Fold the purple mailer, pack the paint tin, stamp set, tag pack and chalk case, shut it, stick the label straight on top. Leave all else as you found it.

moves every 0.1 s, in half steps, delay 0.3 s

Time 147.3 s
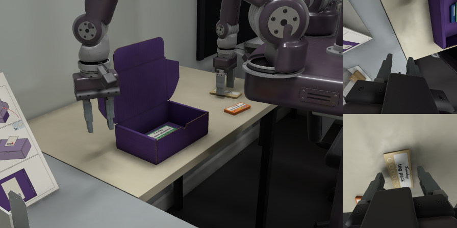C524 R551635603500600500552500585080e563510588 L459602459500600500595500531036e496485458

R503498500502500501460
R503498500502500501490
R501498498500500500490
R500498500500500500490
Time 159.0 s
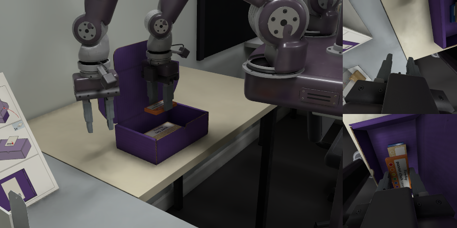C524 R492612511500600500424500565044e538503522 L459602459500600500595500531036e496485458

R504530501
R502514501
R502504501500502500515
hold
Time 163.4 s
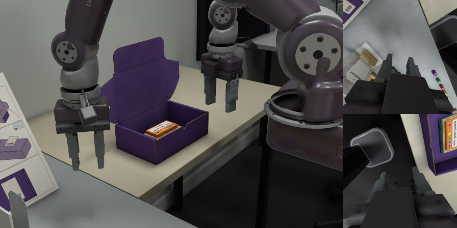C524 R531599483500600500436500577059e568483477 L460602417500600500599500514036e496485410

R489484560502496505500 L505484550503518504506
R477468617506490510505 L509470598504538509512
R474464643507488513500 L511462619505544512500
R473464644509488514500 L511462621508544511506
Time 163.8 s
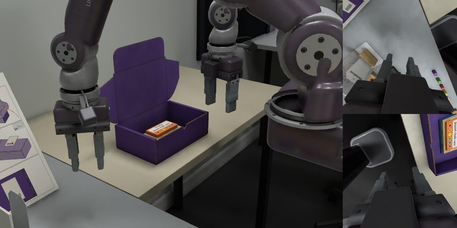C524 R531599483500600500436500577059e568483477 L460602417500600500599500514036e496485410

R472462639509488514500 L510464618509546509500
R470462638510488512500 L510464618508546511506
R464464640510488512500 L511462619508546511500
R456468635510490512500 L510462621509546509505
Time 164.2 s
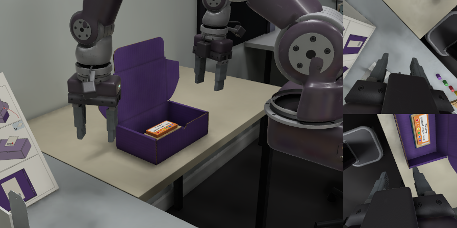C524 R525592510492600503431492572059e571482489 L462595440494600504599507485054e503481420

R437482609507494508500 L506466621507544508500
R424496575504498505500 L497470621507538508500
R445502539 L475482616506526506500
L458494600504516505500
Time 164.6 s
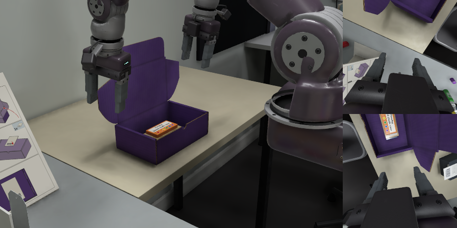C524 R515584542482598508426481564064e569488505 L464587468489599512585516450065e510481432

L469500558
L490498519
hold
hold
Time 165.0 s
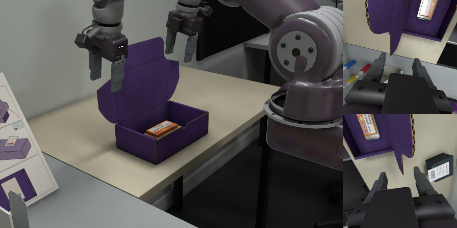C524 R506584550481598508426480564064e565494508 L459584489488598516575520437065e508489440

hold
hold
R500522504 L500522500
R503544506502498501476 L502544496500500500475
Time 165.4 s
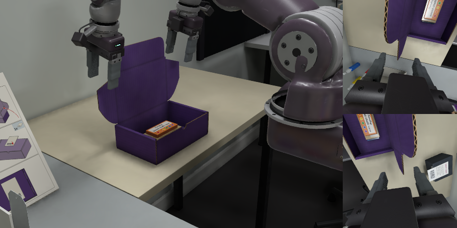C524 R506584550481598509426479564064e565493508 L458584492487598517574521436065e508490442

R510548498 L508548493
R516538491500500500460 L516538488502498501471
R514516491 L515518490
R508504493500500500476 L508504493500500500476
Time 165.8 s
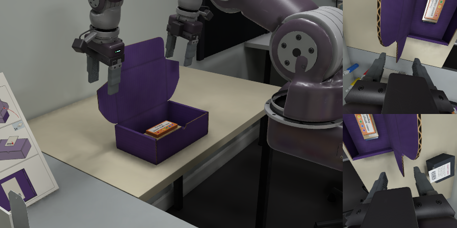C524 R506589551481598509425479563064e564496509 L457589492488598517574521436053e506493443

hold
R500502500
hold
R501502498500504500500 L500500500502496501500
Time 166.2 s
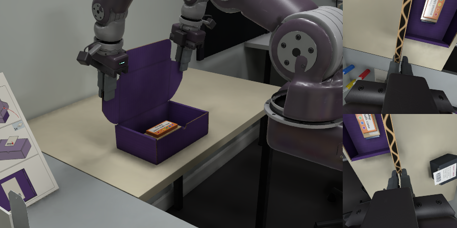C524 R508594549481598509425479563003e564497509 L460594490487598517575521437003e506493443

R506504492498522504500 L506502497505478498500
R512506486494542506500 L514504491507458495500
R514506482492550507500 L519506490508450493500
R513506480490554506500 L523506492509446491500
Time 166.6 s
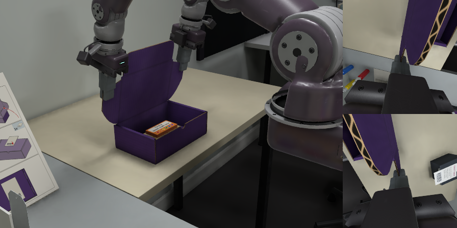C524 R509594549481598509427479566002e564497509 L460594490487598517577521439002e506493443

R511506479490554506500 L523504494509446491500
R509506478490554506500 L523504494509448491500
R508504477490554506500 L524504497509448491500
R506504476491554504500 L525504500508448493500
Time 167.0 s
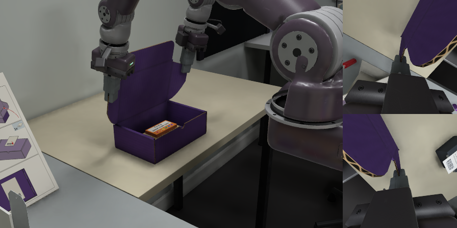C524 R511595546479597511453480586002e566495507 L463595488486597518593520468002e508491442

R503504477491554504500 L524504501508448493500
R501504476488552505500 L525504504509448491500
R499502477488552505500 L524502506507448490500
R499502477490552506500 L523502508509448491500
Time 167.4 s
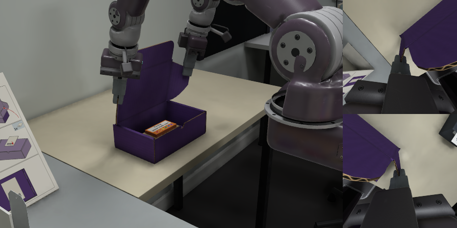C524 R512596542478597514492484598002e566492504 L467596488483597519598516508002e510489443

R496502478490552506500 L522502509509448491500
R493500478488554505500 L520502513509448491500
R491500479490554506500 L519502515509448491500
R491502482492550507500 L518502514510452494500
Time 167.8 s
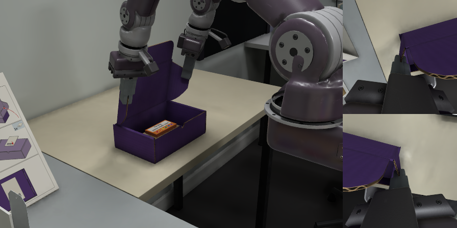C524 R511597536478596516536492593003e565491500 L473597489481596518586507551002e514488445

R501506485499530511500 L514508503512470504500
R511512488508510515500 L513512493514490512500
R515512490509502514500 L510510490511498513500
R512508490508502511500 L512508490509498509500
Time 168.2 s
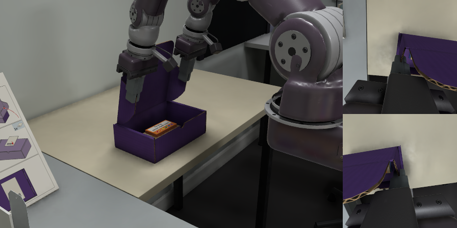C524 R509597533479596518565500576003e564492498 L476597492479596517564500577002e516488447

R511508492508502511500 L511510492509498509500
R509510491508502511500 L512510490510498510500
R510510490510500512500 L514512487510498510500
R512512490510500515500 L514514487511500513500
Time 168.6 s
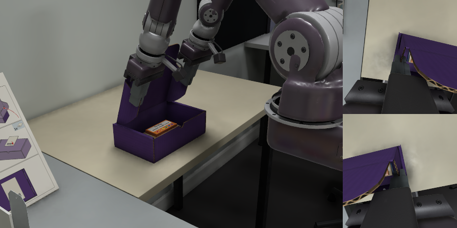C524 R511599531471592525568501574002e567492495 L478599491470592524561499579002e518488446

R511516492512500516500 L514516487513500514500
R512516490512500516500e535536480 L513516489513500514500e537548456
R508510493508500511500e508506493 L509510491509500509500e518526478
R503504495502502505500e495494502 L502506496504498502514e506510492
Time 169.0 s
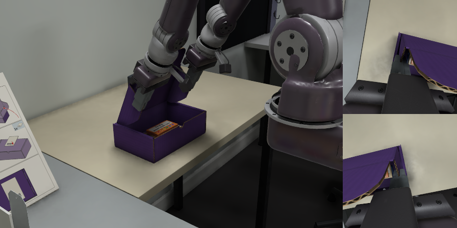C524 R512601529463587532568502574002e575499490 L480602490462587532561498579002e526496437

Le500502500
L501500498
hold
L505492496
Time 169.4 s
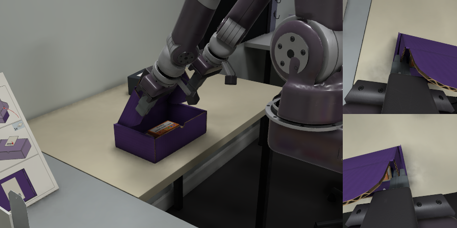C524 R514604528456582537568503574002e580504487 L481604488456582537561498579011e531503431

Re512514495 L516468488498500499500
Re529530488 L527440478496500498500
L533432477492502494500
L531436480489504487500
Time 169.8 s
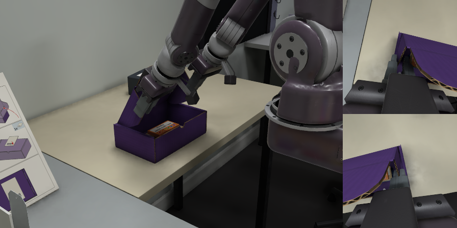C524 R514604528456582537568503573002e580504486 L482603488456582537561497579016e532500430

L526442485485504485500
L521452491486504488500
L519464494490502490500
R500500500 L518466496490502490500
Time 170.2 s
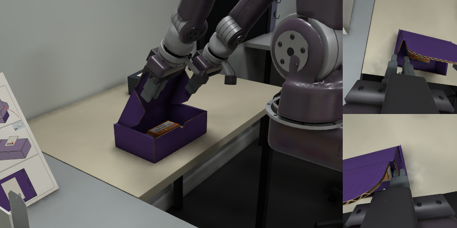C524 R514604528457582537568503573002e583507485 L487590484460585534562498578016e533485430

L516468495489502492500
L518468500490502490500
L522452523487502486500
L526444553485502481500
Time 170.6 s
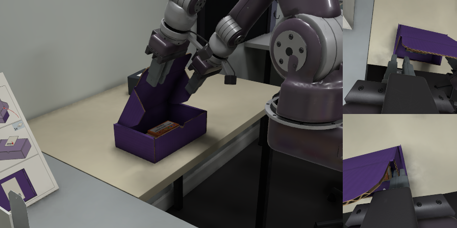C524 R514604528457582537568503573002e583507485 L491581482468591527563500577016e531471433

L520462578484502478500
L506486587487500482500
L499498558
L500500521499500497500
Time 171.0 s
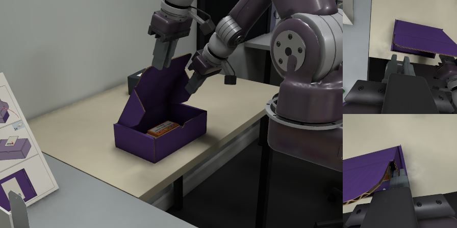C524 R514604528456582537568503573002e583507485 L495571487477596518564501577016e534469433

hold
hold
hold
hold
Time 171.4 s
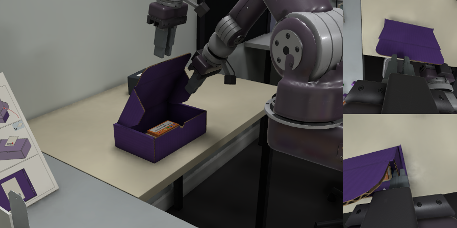C524 R514604528456582537568503574002e583507485 L496570500485598512564500577016e532475441

L499506502
L498514504
L498518504500502500500
L498518504
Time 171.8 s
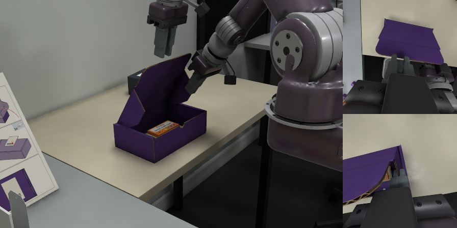C524 R514604528456582537568503573002e583507485 L496570500485598513564500576016e531475441

L500516500
R501500498500500500514 L504512497
hold
hold
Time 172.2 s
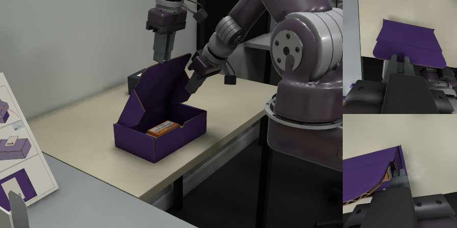C524 R514604528456582537568503573002e583507485 L495574501486598512565500576016e530477443

hold
R503492499
R512466495498500499500
R525442500496504498500
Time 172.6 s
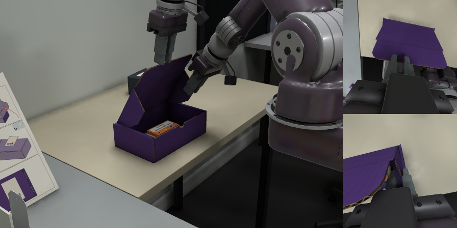C524 R514604528456582538568502573017e583507485 L496574500486598513565500576016e530477443

R540454531498514499500
R550480560499520497500 L503506499
R540496565495516493500 L513512493498500499500
R525502552490508488500 L524518490496500495500
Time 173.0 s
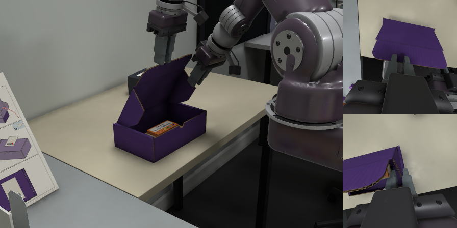C524 R518596529458582537570503572016e585500485 L496575500486598513565500576016e530477443

R508504532490500488500 L522518493
R499504515492496489500 L516512495
R496502507492496489500 L514508496498500499500
R494502506492494489500 L514506496
